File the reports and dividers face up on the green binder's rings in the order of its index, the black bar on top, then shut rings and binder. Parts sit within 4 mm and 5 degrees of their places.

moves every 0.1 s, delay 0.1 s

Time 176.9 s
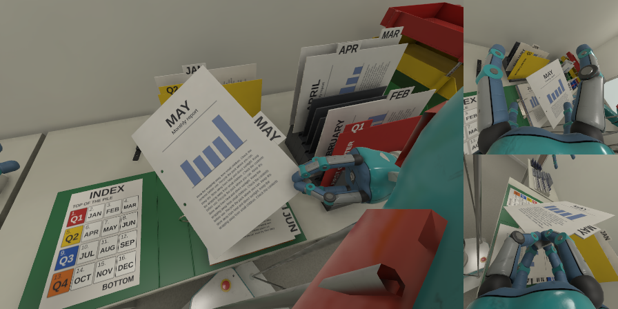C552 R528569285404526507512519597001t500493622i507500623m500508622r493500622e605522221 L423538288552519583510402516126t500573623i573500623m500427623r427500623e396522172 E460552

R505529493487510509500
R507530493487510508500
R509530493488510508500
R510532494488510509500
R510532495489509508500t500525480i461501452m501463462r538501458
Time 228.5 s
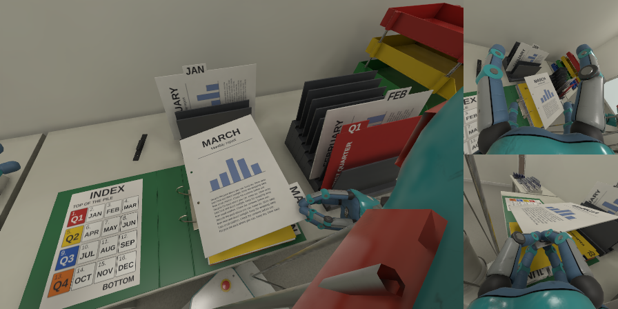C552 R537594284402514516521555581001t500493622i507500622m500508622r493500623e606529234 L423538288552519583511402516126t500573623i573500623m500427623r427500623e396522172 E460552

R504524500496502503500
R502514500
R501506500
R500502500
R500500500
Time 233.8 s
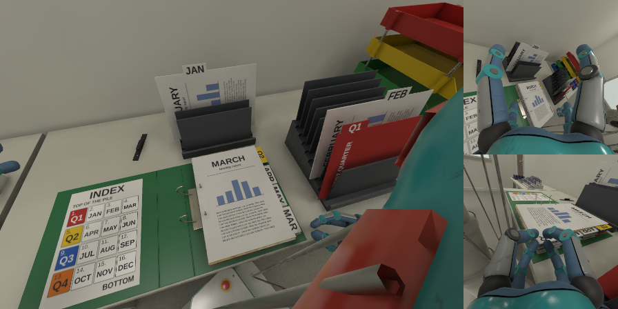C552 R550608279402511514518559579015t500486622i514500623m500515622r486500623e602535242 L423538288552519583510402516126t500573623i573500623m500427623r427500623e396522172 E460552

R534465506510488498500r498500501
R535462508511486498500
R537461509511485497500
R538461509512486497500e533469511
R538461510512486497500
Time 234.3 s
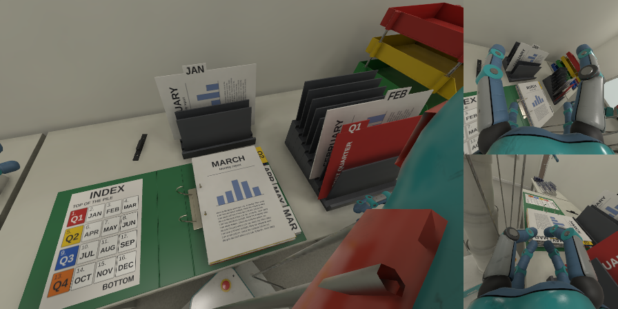C552 R569590281401515493500543590019t500484623i516500623m500516623r483500623e620521244 L423538288552519583511402516126t500573623i573500623m500427623r427500623e396522172 E460552

R537462512512486497500
R536462514512486497500
R535463517512487497500
R533464521513487496500
R532465524513488495500
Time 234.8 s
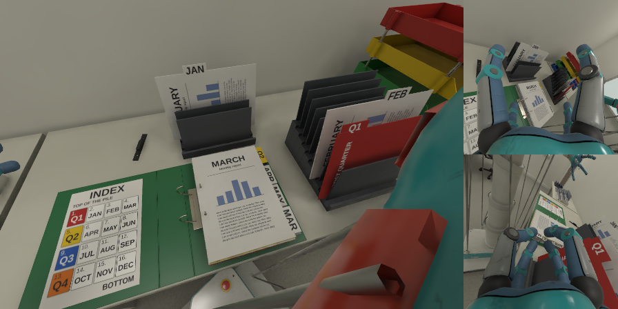C552 R589570288407525472478522595019t500484623i516500623m500516623r483500623e634504251 L423538288552519583510402516126t500573623i573500623m500427623r427500623e396522172 E460552

R530466528513488494500
R527468530513488494500
R524470533513489494500e509475527
R522473536513490493500
R521476538513490492500
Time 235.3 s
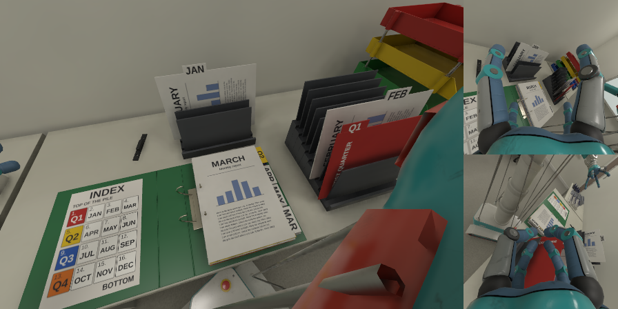C552 R606551305420546461456501590019t500484623i516500623m500516623r483500623e641487266 L423538288552519583510402516126t500573623i573500623m500427623r427500623e396522172 E460552

R519479539513489492500
R517483539513490492500
R516487540513490491500
R516492540512490491500
R515495540512490491500
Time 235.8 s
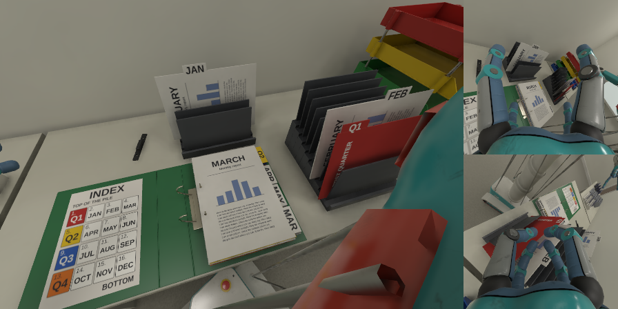C552 R617543327437567460439489578019t500484623i516500623m500516623r483500623e640481282 L423538288552519583511402516126t500573623i573500623m500427623r427500623e396522172 E460552

R515501538512490491500e491494529
R515506537513490491500e490495529
R514511533512490491500e490502526
R513516529511490492500e489507521
R510518523509492493500
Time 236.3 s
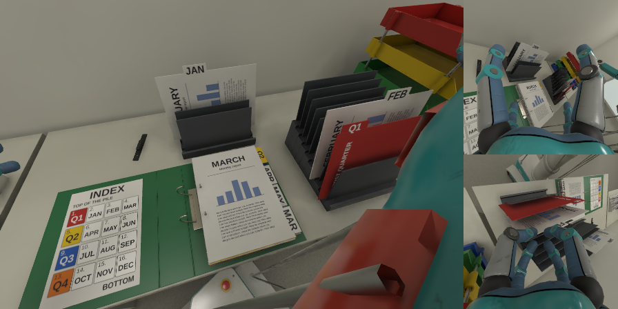C552 R624545345455583466424485564019t500484623i516500623m500516623r483500623e636480294 L423538288552519583510402516126t500573623i573500623m500427623r427500623e396522172 E460552

R506517515507494495500
R503513507505497497500
R500509502502499498500
R499504500501499499500
hold
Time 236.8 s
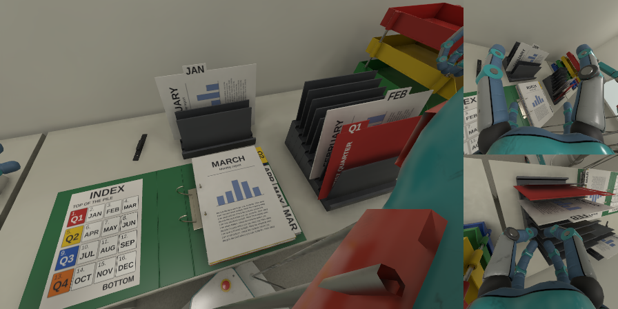C552 R628554353465589472417485554019t500484623i516500623m500516623r483500623e633485299 L423538288552519583511402516126t500573623i573500623m500427623r427500623e396522172 E460552

R500499499500500500500
hold
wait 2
R499502498
R496506496
R493512494500500501500
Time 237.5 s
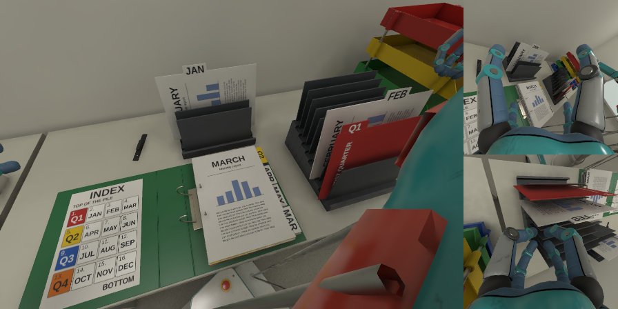C552 R627556352465590472417485554019t500484623i516500623m500516623r483500623e633485299 L423538288552519583510402516126t500573623i573500623m500427623r427500623e396522172 E460552

R491516492
R491517492
R492516492
R495513493
R498510495
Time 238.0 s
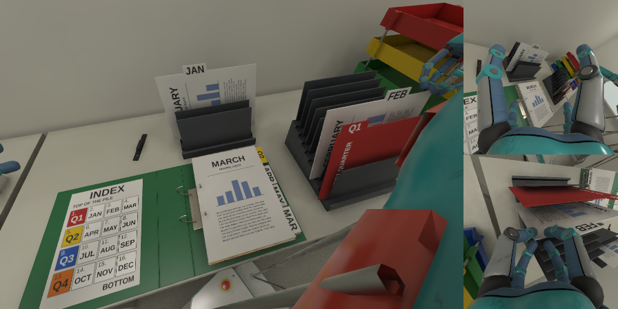C552 R623564348465589472417484554019t500484623i516500623m500516623r483500623e633490296 L423538288552519583510402516126t500573623i573500623m500427623r427500623e396522172 E460552

R499507497
R500505498
hold
hold
Rt500504500i497500500m500497500r505500499
Rt500505500i496500500m500496500
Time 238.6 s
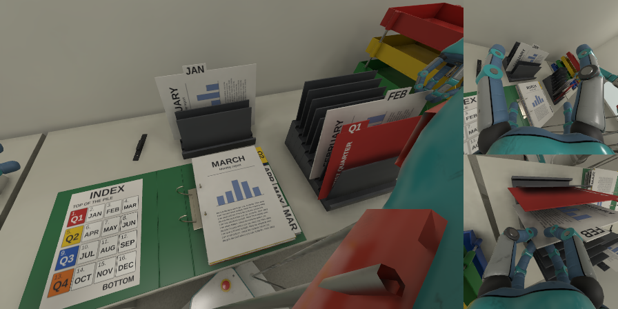C552 R622567347465589472417484554018t500484623i516500623m500516623r484500623e633492295 L423538288552519583510402516126t500573623i573500623m500427623r427500623e396522172 E460552

Rr505500500
Rt500505500i496500500m500496500r505500500
R500499499t500505500i496500500m500495500r504500500
Rt500505500i496500500r505500500
Rt500500499i495500500m500499500r501500500
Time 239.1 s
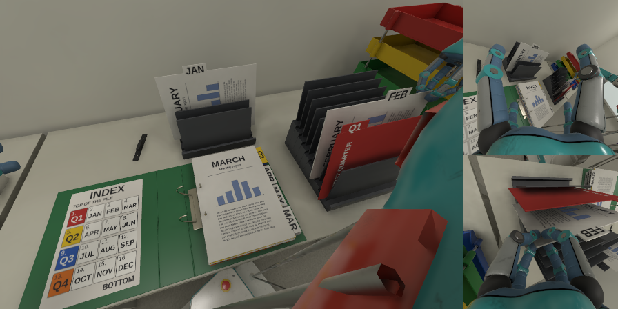C552 R622567347465589472417484554008t500491624i511500623m500512623r489500623e633492295 L423538288552519583510402516126t500573623i573500623m500427623r427500623e396522172 E460552

Rt500499499i495500500m500500499
Ri495500500
Rt500514493i484500490m500481489r519500489
Rt500525484i470500473m500466474r534500473
Rt500531474i462500456m500459459r541500457
Rt500529475i463500458m500462461r539500459
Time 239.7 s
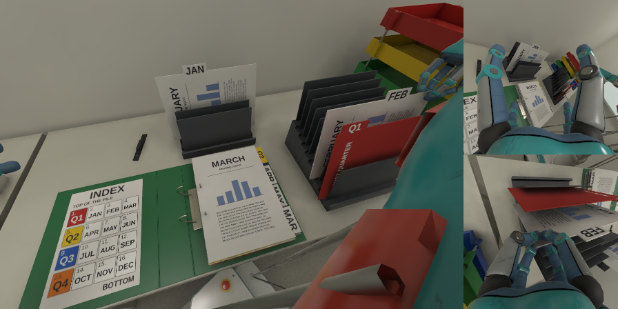C552 R622567347465589472417484554002t500493622i507500623m500508622r492500623e633492295 L423538288552519583510402516126t500573623i573500623m500427623r427500623e396522172 E460552

hold
Ri463500460
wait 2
R500496500
R500493499500500501500
R501487498501501502500
R501483498501501503500
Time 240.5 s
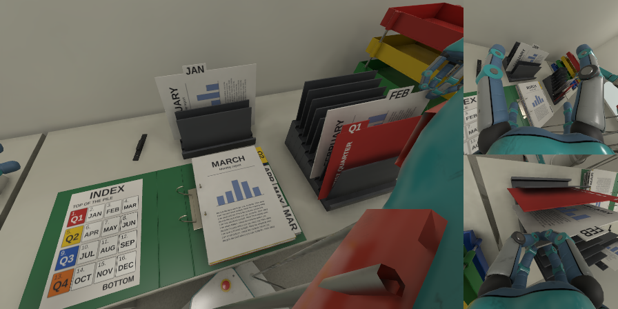C552 R622565347464589472417483554001t500494622i507500623m500508622r493500622e633491295 L423538288552519583510402516126t500573623i573500623m500427623r427500623e396522172 E460552

R501479497502501506500
R498477496503501509500
R492479494503501510500
R485482493502501509500e506495488
R476487492501501506500e506494488
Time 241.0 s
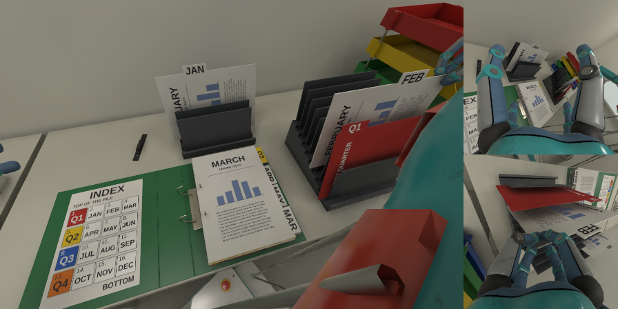C552 R618554345451584477422469554001t500494622i507500623m500508622r493500622e637486288 L423538288552519583510402516126t500573623i573500623m500427623r427500623e396522172 E460552

R468491491
R463493489
R460494488
R456495487
R452495487
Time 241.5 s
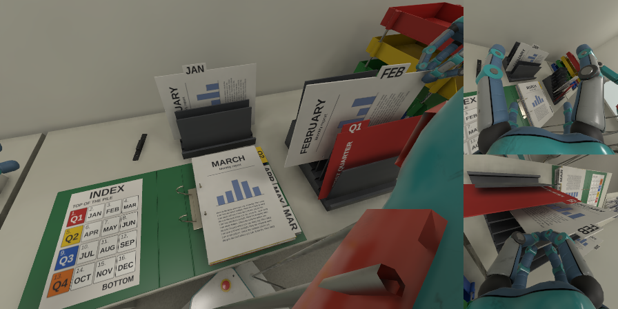C552 R598551339450583478423468554001t500494622i507500623m500508622r493500622e639485282 L423538288552519583511402516126t500573623i573500623m500427623r427500623e396522172 E460552

R450496486t501528476m501462461e500499501
R449496485
R449496484t501528476m501462461
R448495485t501528476m501462461
R448496485t501528476m501462461
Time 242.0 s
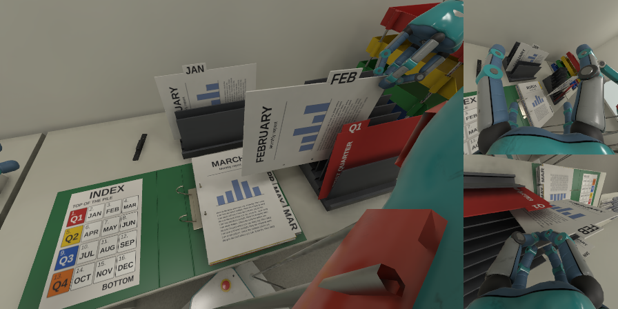C552 R570550331449583478423467554001t500494622i507500623m500508622r493500622e638485286 L423538288552519583510402516126t500573623i573500623m500427623r427500623e396522172 E460552

R449496485499501501500t501528476m502462461
R454497485498502502500t501528476m502462461
R460498484497504503500t501528476m502462461
R470499483494507504500t501528476m502462461
R478500483492510506500t501528476m502462461
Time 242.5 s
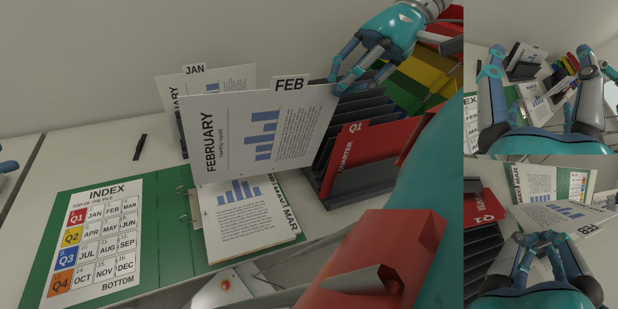C552 R548549323447582478426468559001t500494622i507500623m500508622r493500622e635488294 L423538288552519583510402516126t500573623i573500623m500427623r427500623e396522172 E460552

R485501482491512507500t501528476m502462461
R489500482490513508500t501528476m502462461
R490500481489513508500t501528476m502462461
R490499481488514508500t501528475m502462460
R491498481488514508500t501528475m502462460
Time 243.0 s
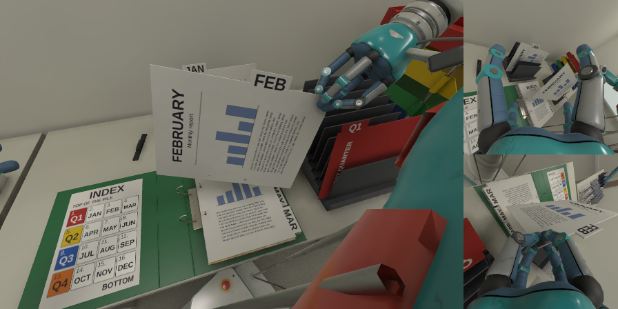C552 R539550313432570478446473579001t500494622i507500623m500508622r493500622e635495287 L423538288552519583511402516126t500573623i573500623m500427623r427500623e396522172 E460552

R491498481489513508500t501528475m502462460
R491499481489513508500t501528475m502462460e502508476
R491499481489512508500t501528475m502462460r538500460e500509476
R492500482489512508500t501528475m502462460
R492502481488513509500t501528475m502462460
